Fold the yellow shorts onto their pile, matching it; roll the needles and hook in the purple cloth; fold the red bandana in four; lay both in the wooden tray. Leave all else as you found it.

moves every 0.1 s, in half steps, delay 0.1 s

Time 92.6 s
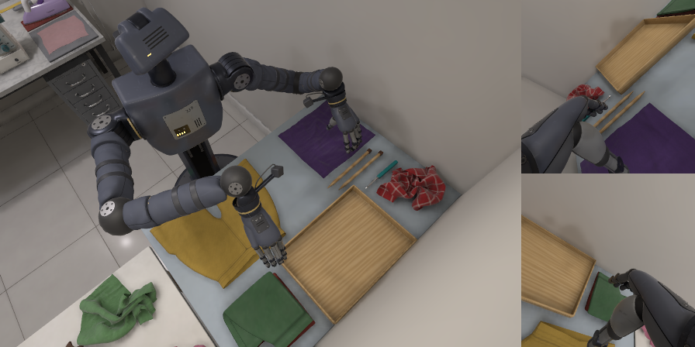C561 R492703312500600500553500415096t515488623i521606624m504606625r487607622l472604602e401672320 L553730411500600500447500585096t515512623i521394624m504394625r487393622l472396602e522736486

hold
B498500495
B494500482
R497498500 B489500464
L496498498 B484501448
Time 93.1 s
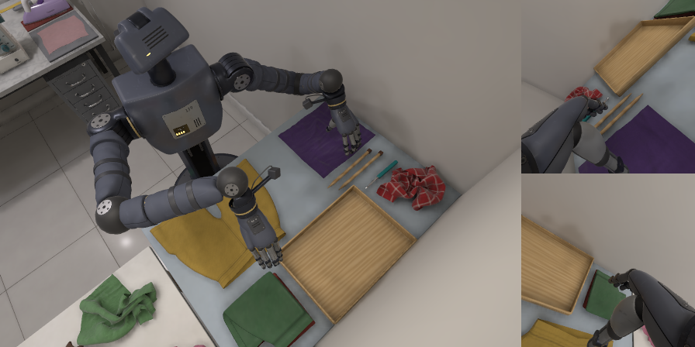C561 R488704311500600500550500414096t515488623i521606624m504606625r487607622l472604602e398672321 L552731408500600500450500586096t515512623i521394624m504394625r487393622l472396602e523736485

R493498498 B481501437
B479501434
R498500501 B480501437
B482501445
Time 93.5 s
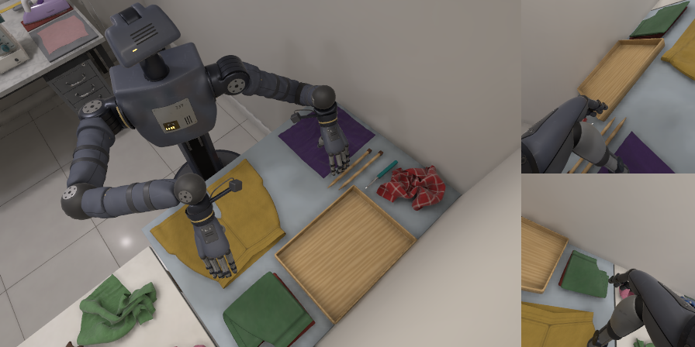C561 R458704305500600500534500406096t515488623i521606624m504606625r487607622l472604602e374672331 L539730388500600500466500594096t515512623i521394624m504394625r487393622l472396602e525736471

B487501458
R503500500 B492500476
L503500500
R507502500
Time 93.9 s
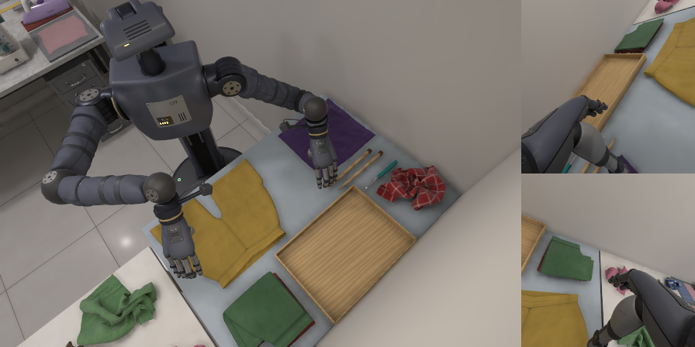C561 R441703305500600500523500403096t515488623i521606624m504606625r487607622l472604602e357672341 L530730379500600500477500597096t515512623i521394624m504394625r487393622l472396602e526736460

hold
hold
hold
hold
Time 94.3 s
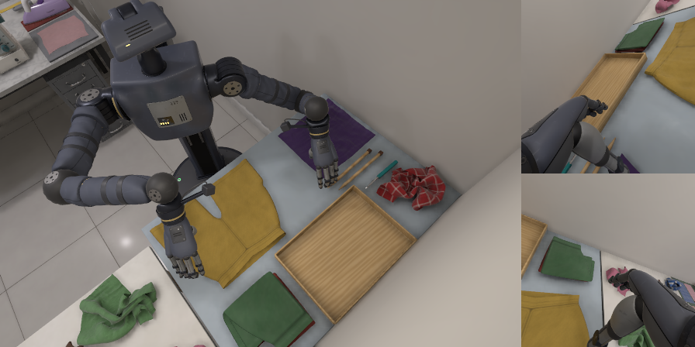C561 R442704305500600500523500403096t515488623i521606624m504606625r487607622l472604602e357672341 L531730379500600500477500597096t515512623i521394624m504394625r487393622l472396602e526736461

hold
hold
R501500502
R504502505503500498500
R510506510507500492500
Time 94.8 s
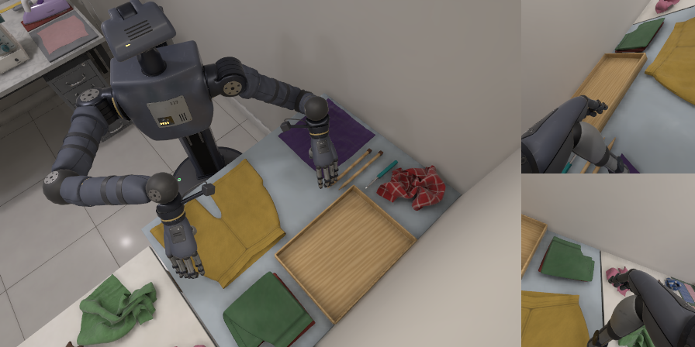C561 R442704305500600500523500403096t515488623i521606624m504606625r487607622l472604602e358672341 L531730379500600500477500597096t515512623i521394624m504394625r487393622l472396602e526736461

R517510517510500487500e494504499
R522512526517500483500e494500499
R528514534522500479500e494502499
R532516541527502475500e494504499
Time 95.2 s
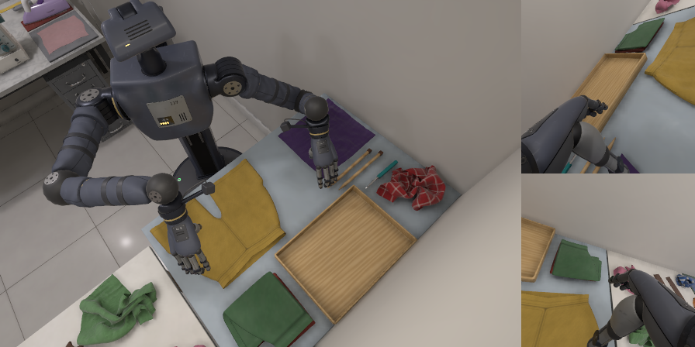C561 R446705309508599508524506403096t515488623i521606624m504606625r487607622l472604602e357672341 L531730379500600500477500597096t515512623i521394624m504394625r487393622l472396602e526736461

R537514547531504472500e496508498
R542508554536506468500e493512498
R544504562544508465500e493510498
R544496567550512463500e489510498
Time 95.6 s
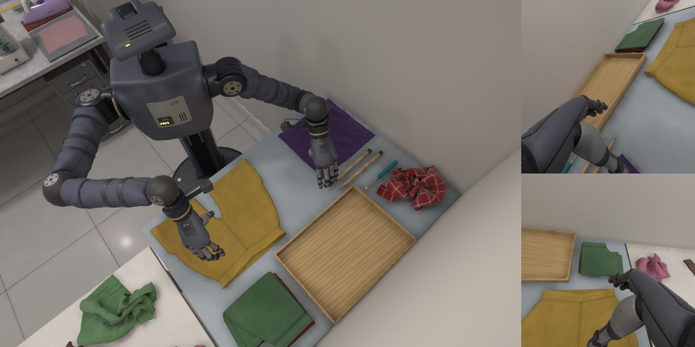C561 R455708320528591530524523406096t515488623i521606624m504606625r487607622l472604602e356674341 L531730379500600500477500597096t515512623i521394624m504394625r487393622l472396602e526736461

R545488571557514463500e489512498
R545478571564518462500e489512498
R544468570570522463500e489512498
R539456563575526464500e486516498
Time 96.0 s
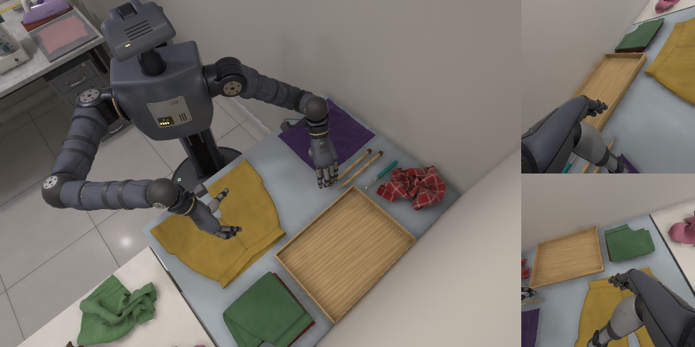C561 R466705337554561558525554420096t515488623i521606624m504606625r487607622l472604602e354676340 L531730379500600500477500597096t515512623i521394624m504394625r487393622l472396602e526736461

R535448554584528465500e486516498
R531440542592530470500e489516498
R526436525599532472500e489518498
R520434507604536476500e482520499
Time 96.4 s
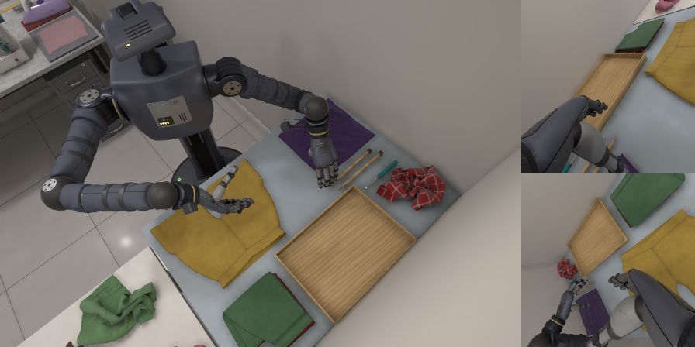C561 R474692349576505564529586458096t515488623i521606624m504606625r487607622l472604602e351679340 L531730379500600500477500597096t515512623i521394624m504394625r487393622l472396602e526736461

R514438489609536482500e484520499
R509448471613536484500e486520501 Le500500500
R502462456615536487500e486520501
R502478449616536492500e490520500
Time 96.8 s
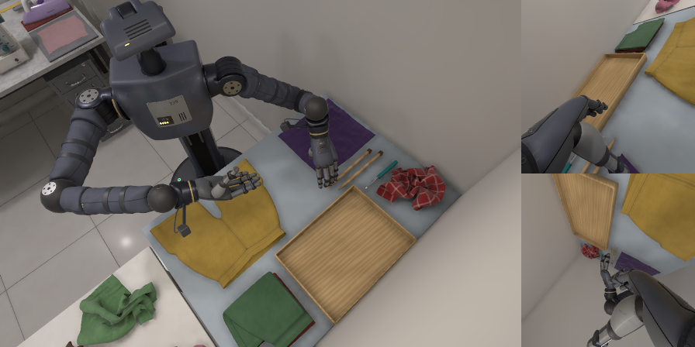C561 R478676346586456524539589523096t515488623i521606624m504606625r487607622l472604602e348683340 L531730379500600500477500597096t515512623i521394624m504394625r487393622l472396602e525736461

R508492457610532494500e499516498 Le500498500
R517504475601526495500e513512498
R526520491594522500500
R527534500591520505500
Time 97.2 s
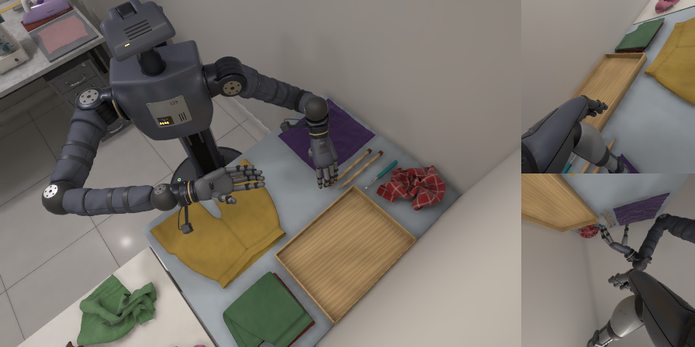C561 R480674335583457464554546570096t515488623i521606624m504606625r487607622l472604602e348686340 L531730379500600500477500597096t515512623i521394624m504394625r487393622l472396602e525736461

R524550509587520513500e529506499
R524562522583518518500
R525572541579514523500e536508501
R523576558575512527500e541502502
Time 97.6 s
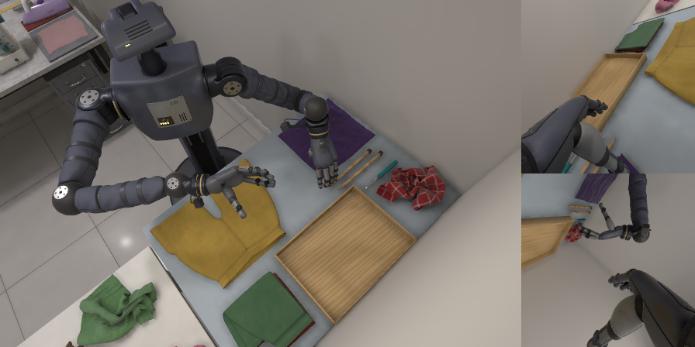C561 R486686335577499436564502577096t515488623i521606624m504606625r487607622l472604602e354687340 L531730379500600500477500597096t515512623i521394624m504394625r487393622l472396602e526736461

R518580571569508533500e540502503
R509580580565506537500e541504505
R501576589560506538500
R490574594554504540500
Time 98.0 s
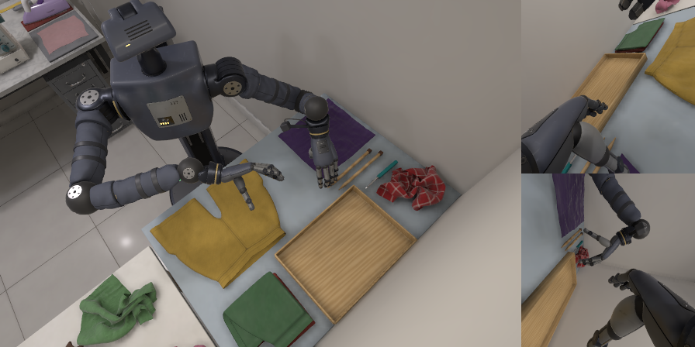C561 R489705350566549444572480567096t515488623i521606624m504606625r487607622l472604602e363689341 L531730379500600500477500597096t515512623i521394624m504394625r487393622l472396602e526736461

R481568596548502542500e535500507
R474560593542500541500
R469552590540500540500
R466542585534498539500
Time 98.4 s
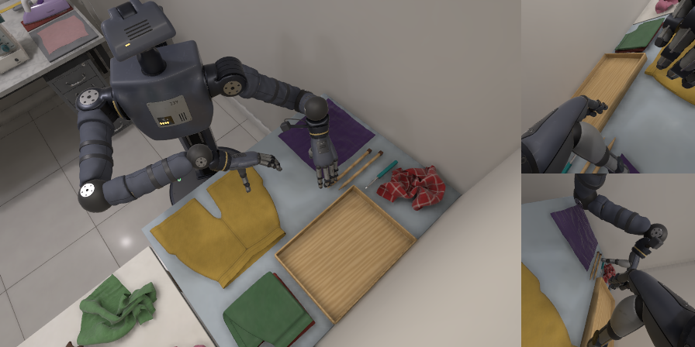C561 R485721371545583467579480558096t515488623i521606624m504606625r487607622l472604602e371689342 L531730379500600500477500597096t515512623i521394624m504394625r487393622l472396602e525736461

R462534580529496536500
R462528570525496534500
R464522562523496531500
R466516552517496527500
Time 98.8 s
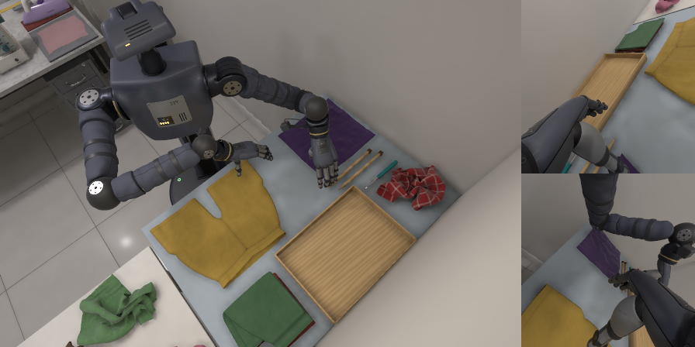C561 R476730389520597487582490556096t515488623i521606624m504606625r487607622l472604602e377689344 L531730379500600500477500597096t515512623i521394624m504394625r487393622l472396602e525736461

R470510544514496522500
R476506535510498517500
R483504525507498512500
R491502514503498508500
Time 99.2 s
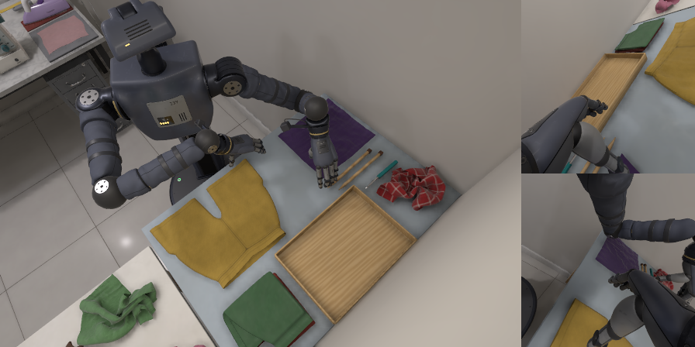C561 R468732399503600498582498557096t515488623i521606624m504606625r487607622l472604602e380690345 L531730379500600500477500597096t515512623i521394624m504394625r487393622l472396602e525736461

hold
R498500501
hold
hold
Rt500501501i500499501m500498500r500498500l500499501 L495500496500502500500t500499500i500501500m500502500r500502500l500501501
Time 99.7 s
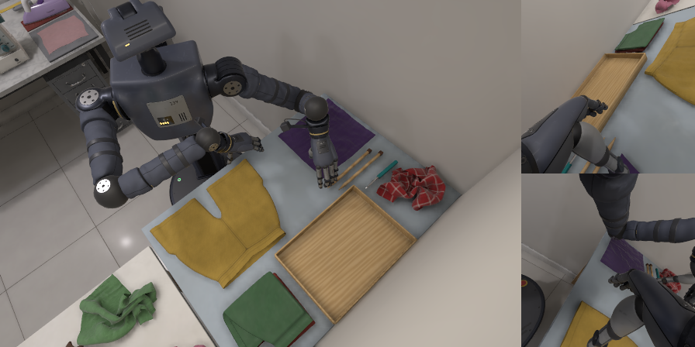C561 R467733401500600500582500558096t515488623i521606624m504606625r487607622l472604602e380689345 L531730379500600500477500597096t515512623i521394624m504394625r487393622l472396602e525736461

Rt500510501i500490501m500490500r500490500l500493504 L490500490500506500500t500490501i500510501m500510500r500510500l500507504
Rt500511501i500487501m500488500r500488500l500492504 L483500480500512500500t500489501i500513501m500512500r500512500l500508504
Rt500515501i500487500m500488500r500488500l501492504 L477500472500518500500t500485501i500514501m500512500r500512500l501508504
R500502500t500513500i500488500m500488500r500488500l501491504 L468502464500526500500t500487500i500512500m500512500r500512500l501509504
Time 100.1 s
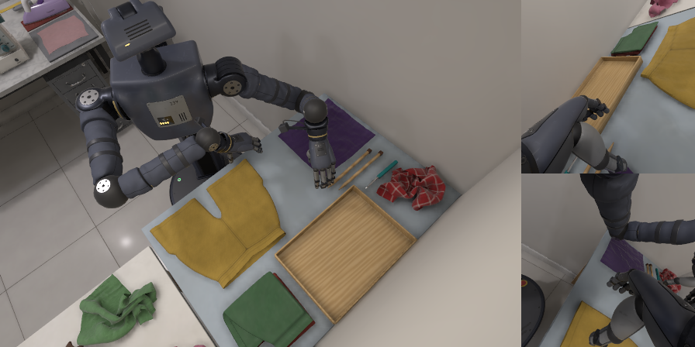C561 R467733401500600500582500558082t515498624i521594625m504596625r488596622l472597606e380690345 L529730376500600500483500599082t515502624i521406625m504404625r487404622l472403606e526735460

R502504499500498500500t500513500i500488500m500488500r500488500l500492503 L461504457500530500500t500488500i500511500m500512500r500512500l500508503
R502506499t500512500i500488500m500488500r500488500l500490502 L458504454498530501500t500488500i500511500m500512500r500512500l500510502
R500508500t500505500i500495500m500494500r500495500l500489501 L460506455498532501500t500496500i500501500m500501500r500506500l500508501
R501508502500498500500t500503500i500496500m500495500r500495500l500496500 L459508458500532500500t501485498i500506499m500503499r500505500l500507500
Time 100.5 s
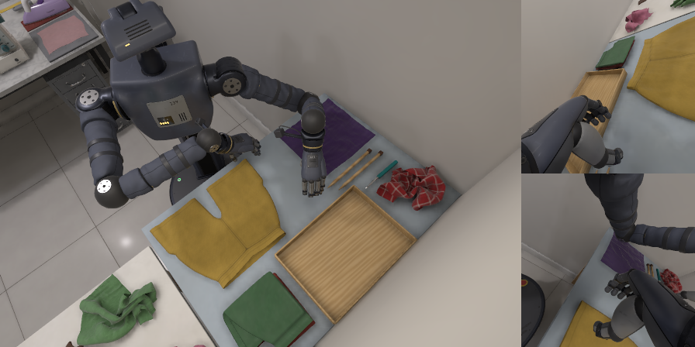C561 R467734401500600500581500558052t515513624i521579625m504582625r488582622l472586610e381690345 L521731367500600501505499600053t515487624i521420626m504418625r488418622l472414610e529732454

R501508502t500502500m500496500r500496500l500497500 L459508458500532500500t500497500i500503500m500505500r500504500
R503510500m500499500l500498500 L461508457498532501500i500504500m500505500r500503500l500503500
R503512500502498499500t500511498i500494499m500497499 L461510457498532501500t499501500m500500501
R503512500t500502500i500498500m500499500 L462512459498532501500t500502500m500501500
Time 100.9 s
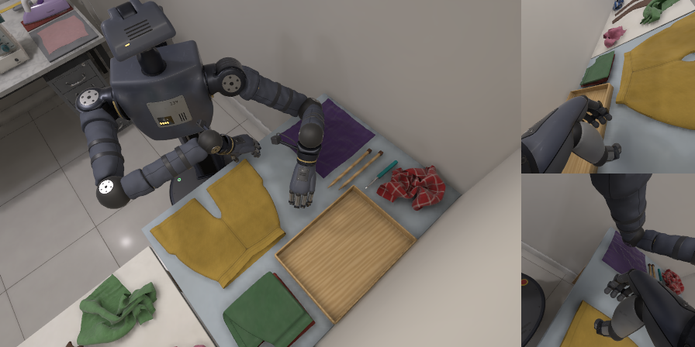C561 R468736401500600500580500559047t515516624i521577625m504578625r488577622l472580610e381691346 L512733358500600501529499596045t515482624i521423625m504422625r488422622l472420610e530730445

R502512499t500508499i500496499m500496499 L463514460498532501500t500501500
R503512500t500496501i500503501m500500501 L463514463498532501500
R503514500500498500500m500501500 L463516463500530500500
R503518500 L460520460500530500500
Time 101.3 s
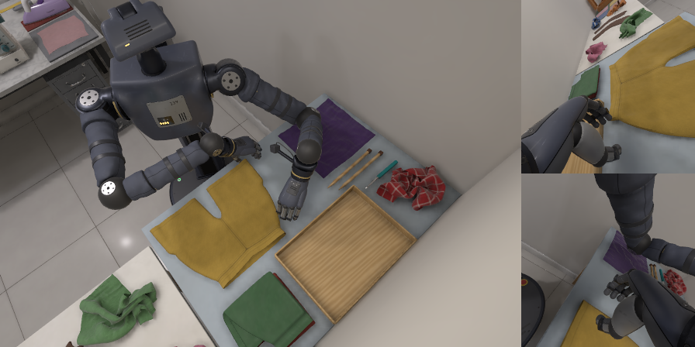C561 R469739401500600500580500560040t515520624i521575625m504576625r488577622l472580610e381693346 L504736349500600500551500586045t515483624i521423625m504423625r488422622l472420610e528731435

R503520500500498500500i500501500 L459526458500532500500
R504526502 L464534465497532500500
R504530502500498500500 L473540473497530500500
R501538502 L485544486500520500500
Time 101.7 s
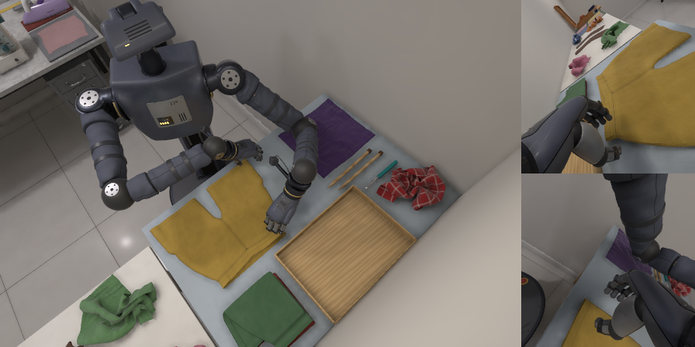C561 R469744401500600500579500561045t515517625i521577626m504577625r488577622l472580610e382696346 L496743341500600500570500572045t515483624i521423625m504423625r488422622l472420610e524733424

R500540500 L495544494500508500500
R500534500 L500538500e490520510
R498524501 L501526502
R500512500e500516503 L500512500
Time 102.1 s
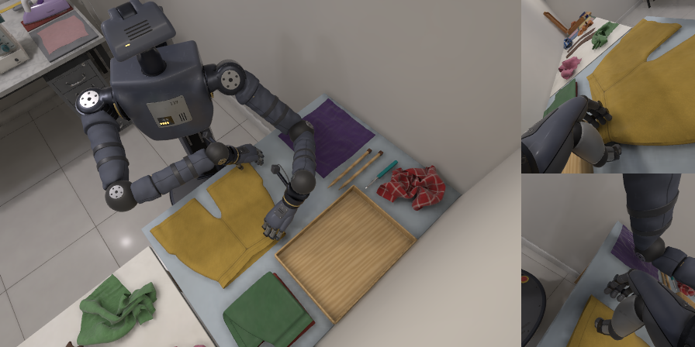C561 R469751402500600500579500562045t515517625i521577626m504577625r488577622l472580610e382701347 L495751340500600500574500567045t515483624i521423625m504423625r488422622l472420610e521736424

L500504500
hold
hold
R498502501 L500502500
R498506501 L500506500
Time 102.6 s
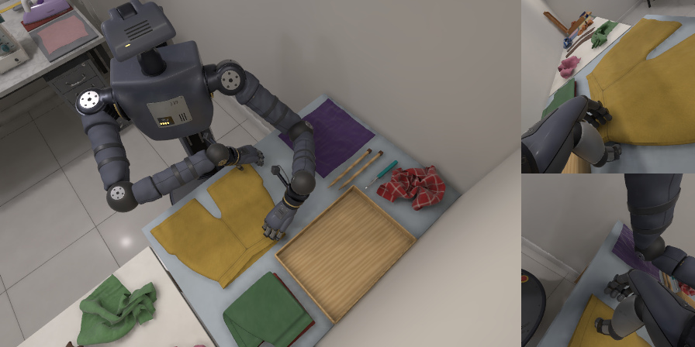C561 R470752402500600500579500562045t515517625i521577626m504577625r488577622l472580610e382703347 L495752340500600500574500567045t515483624i521423625m504423625r488422622l472420610e521737424

R500508500e500512503 L500508500
R500508500e498520504 L500508500
R500508500e499524506 L500508500
R500508500e499522506 L498506501
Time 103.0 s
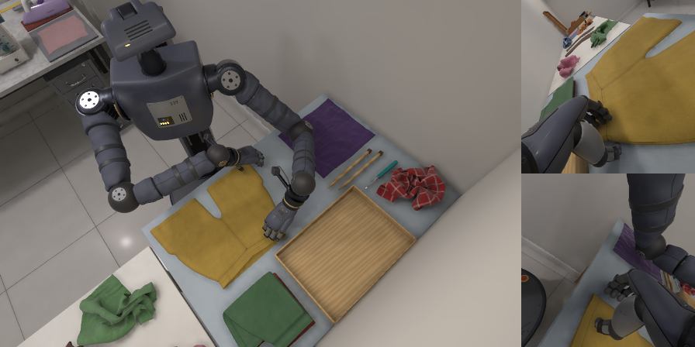C561 R469754402500600500579500562045t515517625i521577626m504577625r488577622l472580610e382705348 L495754340500600500574500567045t515483624i521423625m504423625r488422622l472420610e521738425

Re498516504 L498504501
L500504500
hold
hold
R498504497t500504500i500495500m500496500r500496500l500498500 L499502498t500496500i500504500m500504501r500504500l500502500
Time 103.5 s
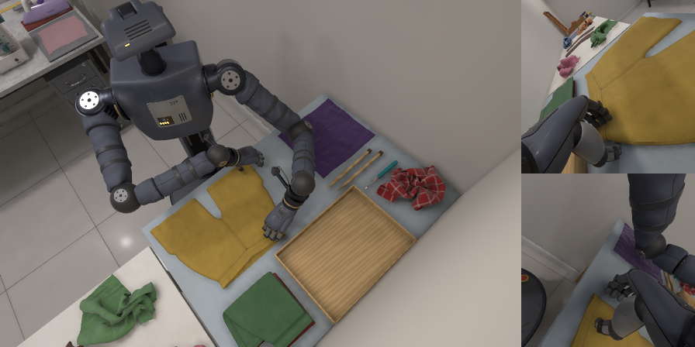C561 R469754402500600500579500562045t515517624i521577626m504577625r488577622l472580610e381709349 L495755340500600500574500567045t515483624i521424625m504423625r488422622l472420610e521738425

R495504496t500505500i500494500r500495500l500497500 L496502498t500495500i500505500r500505500l500503500
R495504496t500505500i500494500m500496500r500495500 L495504496i500505500m500505500r500505500
R496504495t500505500i500494500m500496500r500495500l500497500 L498504497t500496500i500505500m500505500r500505500l500503500
R496504495i500494500m500496500r500495500l500497500 L498504497t500496500i500505500m500505500r500505500l500503500
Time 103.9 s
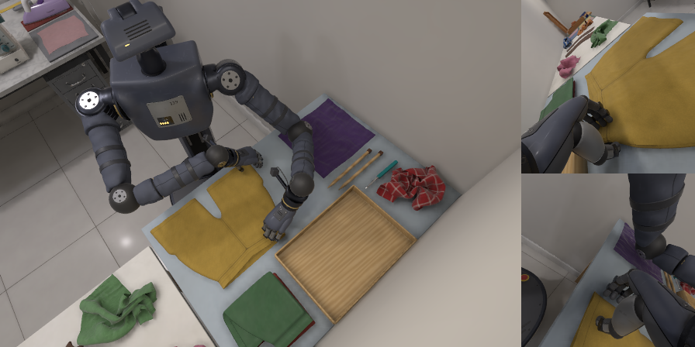C561 R469754401500600500579500562036t515521624i521571626m504573625r488572622l472577610e381709348 L494755339500600499574500567035t515479624i521429625m504428625r488427622l472423610e520738425

R496504495t500504500i500494500m500496500r500495500l500497500 L498502497i500505500m500504500r500505500l500503500
R496504495t500504500i500494500m500496500r500495500l500496500 L498502497t500496500i500505500m500505500r500505500l500504500
R496504495t500504500i500494500m500496500r500495500l500496500 L496504498t500496500i500505500m500504500r500505500l500504500
R495504496t500504500i500494500m500496500r500495500l500496500 L496504498t500496500i500506500m500504500r500505500l500504500
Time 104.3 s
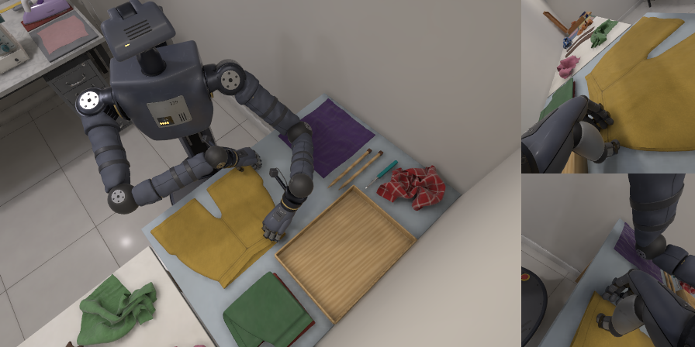C561 R468754400500600500579500562026t515525624i521563626m504568625r488566622l472573610e380709348 L494754338500600500574500567026t515475624i521434626m504433625r488434622l472427610e520738424

R495504496t500504500i500493499m500496500r500495500l500495500 L496502498t500496500i500506500m500504500r500505500l500505500
R496504495t500504500i500493499m500496500r500495500l500495500 L498504497t500496500i500506500m500504501r500505500l500505500
R496504495t500504500i500494500m500496500r500495500l500494500 L496504495t500496500i500506500m500504501r500505500l500506500
R496504495t500504500i500496500m500496500r500494500l500494500 L496504495t500496500i500507499m500504500r500505500l500506500
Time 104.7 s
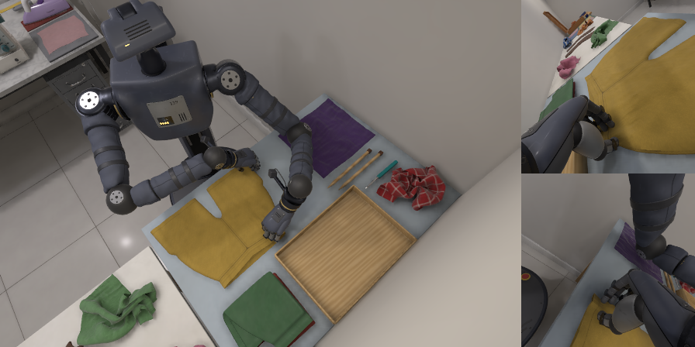C561 R467754400500600500579500562015t515529624i521555625m504563625r488560622l472567610e379709348 L493754338500600500574500567016t515470624i521440626m504439625r488440622l472433610e519738423

R496504495t500505500i500495500m500495500r500494500l500494500 L498504497t500495500i500507499m500505500r500505500l500506500
R496504495t500505500i500494499m500495500r500494500l501493500 L498504497t499495500i500507500m500505500r500505500l501507500
R496504495t500505500i500494499m500495500r500494500l501493499 L496504498t499495500r500505500l501507500
Rt500505500m500495500r500494500l500493499 Lt499493499i500507498m500505500r500506500l500507499
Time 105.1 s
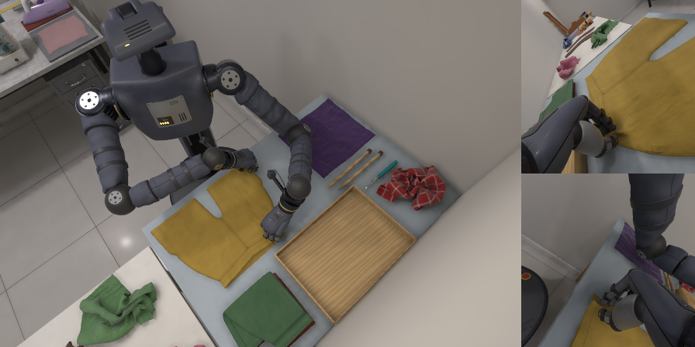C561 R466754399500600500579500562006t515534625i521551626m504558625r488552622l472559610e378709347 L492754337500600500574500567007t515468625i521446626m504445625r488446622l472441610e519739422

Rt500506500m500495500l500494500 Lt500497499m500505500r500506500l500506499
Rt500502499i500497499m500495500l500495500 L502504499i500504499m500505500l500506500
Rt500501499m500495500l500495500 Lm500505500
R499506498m500494499 Lt501494499i500502500m500500499
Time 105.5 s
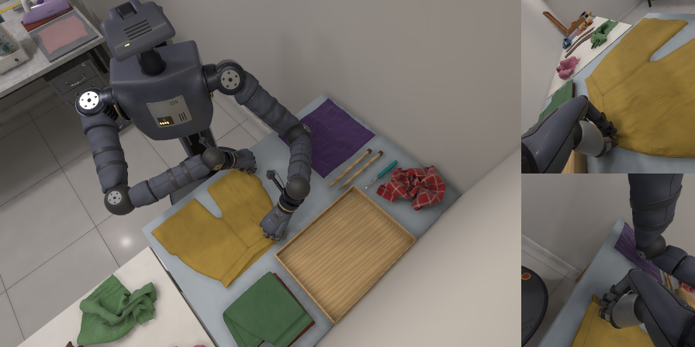C561 R466754399500600500579500562002t515535625i522550626m504552626r488547622l472551609e377709347 L491754337500600500574500567002t514468625i521452625m504449625r487452622l472449609e519739422

Rt501506499i499496499m500499499 Lt502480494i499509496m500503498
Rt502521494i498490496m500497498 Lt504467487i498516492m501506496
Rt504533486i497483492m501494496 Lt505461481i497521490m501509495
Rt506538481i497478489m501491495
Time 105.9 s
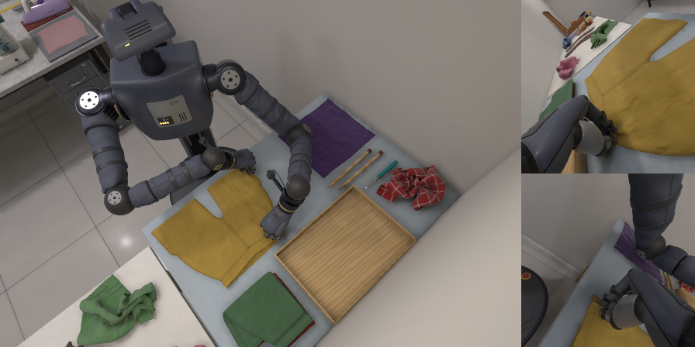C561 R466754399500600500579500562000t514536625i521550626m504551625r488547622l472548609e377709347 L491754337500600500574500567000t515465625i521451625m504449625r488453622l472451610e519739422

hold
Rm500489494 Lm500510495
R500504500t506537481
R500498500 L502500499
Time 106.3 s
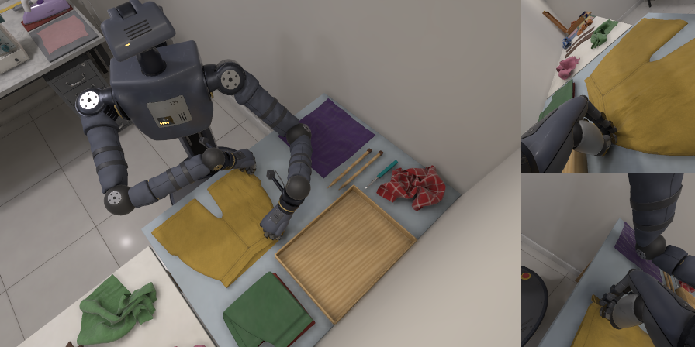C561 R466754399500600500579500562000t514537624i522550626m503551625r488547622l472548609e377709347 L491754337500600500574500567000t514465625i521451625m504449625r488453622l472451610e519739422

R499488498502500499500 L502494499502500499500t506462481
R496472498502500496500t506537481 L500484497503500498500m502510495
R495458496504500495500 L498472497502500496500
R491450494505500494500 L493468498504500495500
